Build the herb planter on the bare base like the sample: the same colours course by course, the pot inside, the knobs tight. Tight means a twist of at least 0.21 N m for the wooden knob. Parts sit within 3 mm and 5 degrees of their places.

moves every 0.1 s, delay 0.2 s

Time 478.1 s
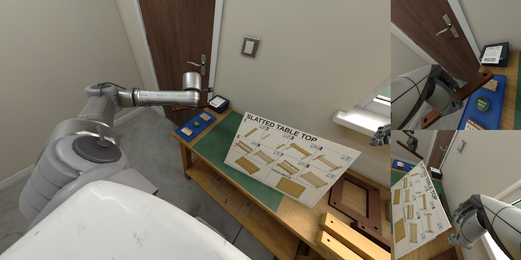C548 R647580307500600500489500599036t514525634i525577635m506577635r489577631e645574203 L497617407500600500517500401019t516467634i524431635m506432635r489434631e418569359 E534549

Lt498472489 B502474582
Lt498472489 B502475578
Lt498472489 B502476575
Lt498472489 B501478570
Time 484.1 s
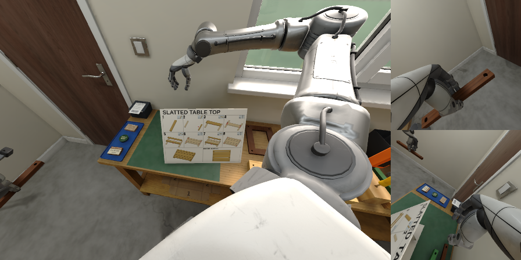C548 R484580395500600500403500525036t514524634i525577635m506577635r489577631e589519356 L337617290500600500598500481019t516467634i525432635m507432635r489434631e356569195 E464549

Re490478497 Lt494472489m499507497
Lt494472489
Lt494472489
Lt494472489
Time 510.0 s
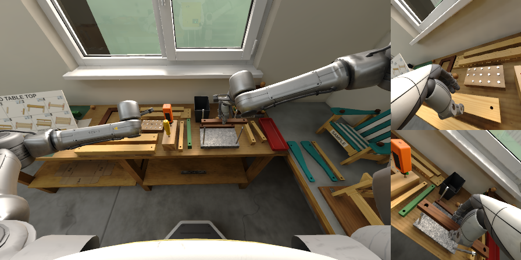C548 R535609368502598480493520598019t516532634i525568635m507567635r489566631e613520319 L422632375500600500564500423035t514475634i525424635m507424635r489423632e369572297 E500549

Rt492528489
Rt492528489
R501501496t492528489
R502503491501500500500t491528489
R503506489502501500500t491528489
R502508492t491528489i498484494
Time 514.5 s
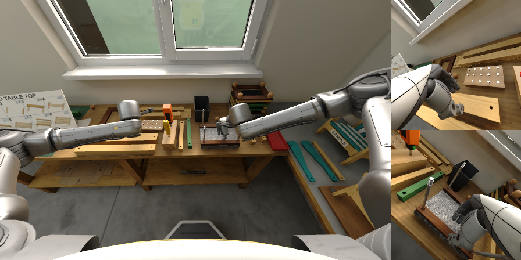C548 R540632367502599484476516596035t514525634i525576635m506576635r489576631e620534317 L422632375500600500564500423035t514475634i525424635m507424635r489423632e369571298 E500549

R526446509502474504500
R527454510502475503500
R527461511502478503500e496459486
R529471512502479502500e505486488
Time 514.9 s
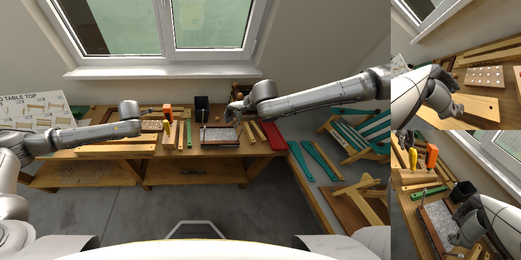C548 R549614370501599487446512583035t514525634i525576636m506576635r489577631e625518308 L422632375500600500564500423035t514475634i525424635m507424635r489423632e369572298 E500549

R535486514503477502500e517519491
R541502514502475502500
R542520514502473503500
R537536513503472503500
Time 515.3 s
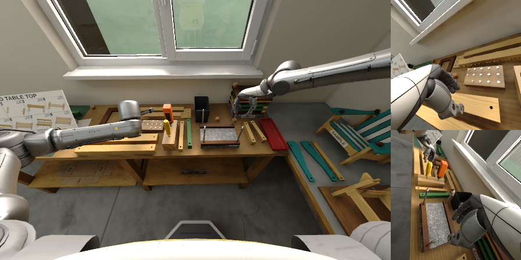C548 R561602376501600492422506563035t514525634i525576636m506576635r489577631e628511302 L422632375500600500564500423035t514475634i525424635m507424635r489423632e370572298 E500549

R532547511503472502500
R529550510503473501500e489551522
R525550509503474500500e482546524
R523548508503476500500e478544523 Le501500501
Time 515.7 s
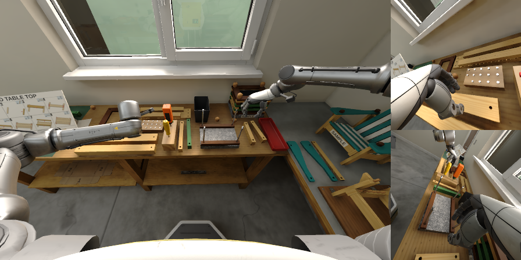C548 R576615382500600495404501529035t514525634i525576636m506576635r489577631e631531305 L422632375500600500564500423035t514475634i525424635m507424635r489423632e369572298 E500549

R519539506503481500500
R514527504502487500500
R507513501502493499500 L500499499
R502504500501497499500
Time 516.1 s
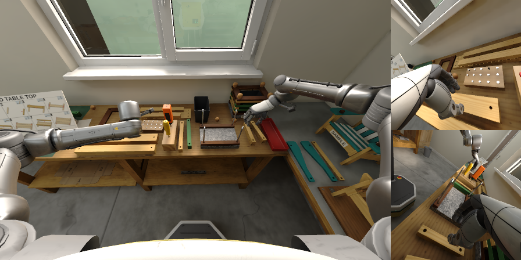C548 R587636386499600499400499495035t514525634i525576636m506576635r489577631e624551313 L422633375500600500564500423035t514475634i525424635m507424635r489423632e369572298 E500549

hold
hold
hold
hold
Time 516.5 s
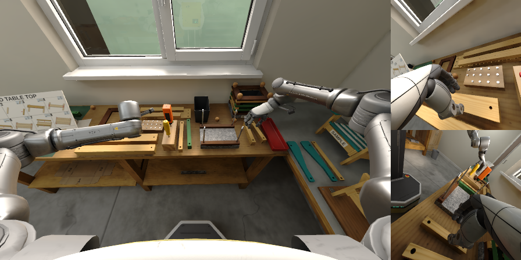C548 R588638386499600500401499490035t514525634i525576636m506576635r489577631e623552314 L422632375500600500564500423035t514475634i525424635m507424635r489423632e369572298 E500549

hold
R499498499
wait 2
R500499499
hold
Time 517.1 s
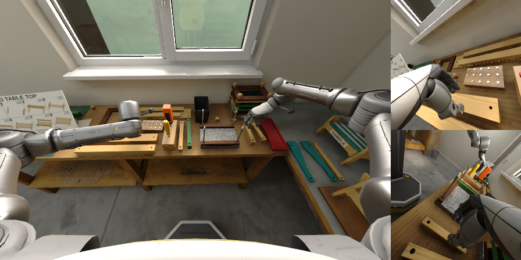C548 R588638386500600500400500490035t514525634i525576636m506576635r489577631e623552314 L422632375500600500564500423035t514475634i525424635m507424635r489423632e369572298 E500549

R500503499
R501512499
R502522499
R502531499e486520508
R501532499t501504500i500496500m500498501r499496500
R500526499t501507500i500492500m500494501r499493500
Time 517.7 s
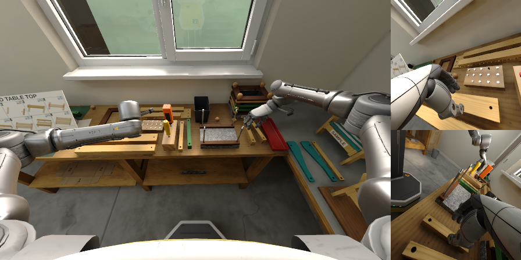C548 R588643387500600500400500490035t514525634i525576636m506576635r489577631e622555315 L422632375500600500564500423035t514475634i525424635m507424635r489423632e369572298 E500549

R500516498i500494500m500491500
Rt501505500i500494500m500494500r500494500
Rt501504500i500497500m500495500r500495500
Rt501509498i500494498m500498499r500494500
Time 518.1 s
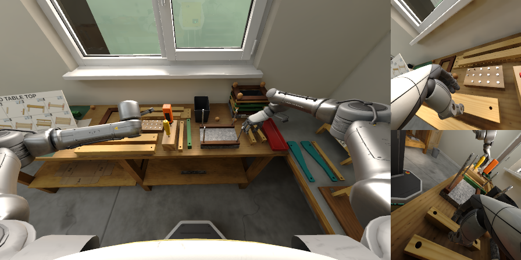C548 R588654386499600500400499490024t515531634i525570636m506571636r488571632e617562317 L422632375500600500563500423035t514475634i525424635m507424635r489423632e369572298 E500549

Rt502522492i499488495m500495497r500496499
R500494499t503530488i498484494m500493496r500495498
R499482499t503530488i498484494r501494498
R497467498t503530488i498483494m500492497
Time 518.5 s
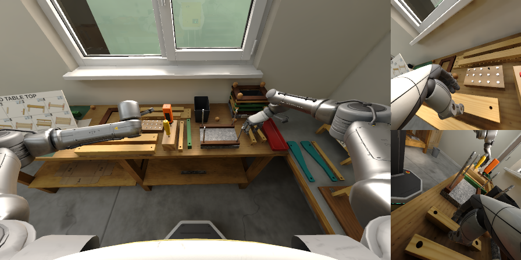C548 R589654386500600500400500490019t516533634i525568635m506568635r488567632e618562316 L422632375500600500564500423035t514475634i525424635m507424635r489423632e369572298 E500549

R492453497t503529488e510471497
R489445497t503530488r500494498e510467496
R486443497t503529488m499492497e508465496
R485443496500501500500t503529489
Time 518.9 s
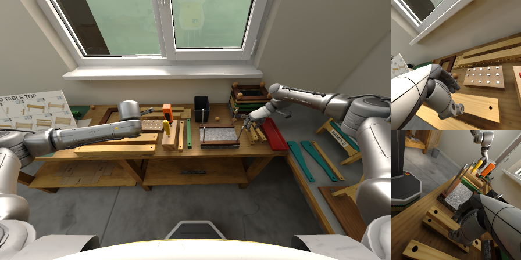C548 R587640386500600500400500490019t516533634i525568635m507568635r489567632e623550314 L422632375500600500564500423035t514475634i525424635m507424635r489423632e369572298 E500549

R484444496t503528489
R480447495t503528489i497484494m500493497
R474452494t503527489e498475499
R465465492499501500500t503527489e494479503
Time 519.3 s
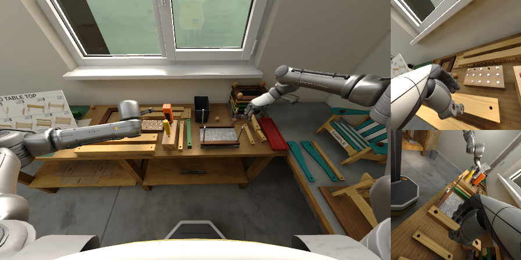C548 R581617385500600501400500491019t516533634i525568635m506568635r489567632e627537311 L422632375500600500564500423035t514475634i525424635m507424635r489423632e369572298 E500549

R458486491499502500500t502527489e491489507
R458504491t503528489i499483494e489499510
R467509493500501501500t503529488e490503510
R479506494t503529488
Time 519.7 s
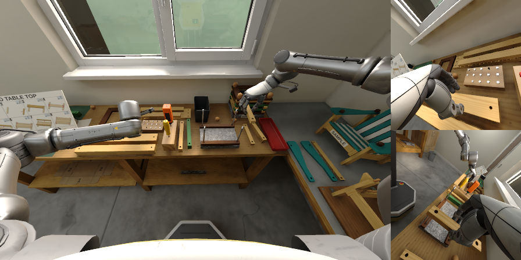C548 R568606383501600500400501493019t516533634i524568635m507568635r489566632e626531311 L422632375500600500564500423035t514475634i525424635m507424635r489423632e369572298 E500549

R491502496t503529488
Rt503529489
Rt503529489
Rt503529489
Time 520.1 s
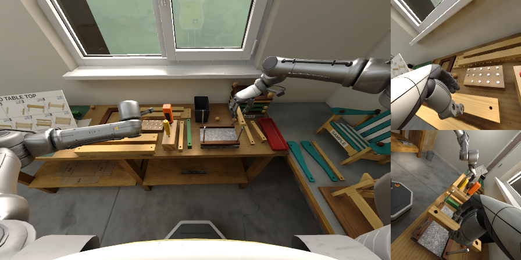C548 R558609380500600500400500493019t516533634i525568635m507568635r489566632e623531313 L422632375500600500564500423035t514475634i525424635m507424635r489423632e369572298 E500549

R503500500t503528489
R508503500t503528489
R510506500t503528489i498484494
R508508499t503528489
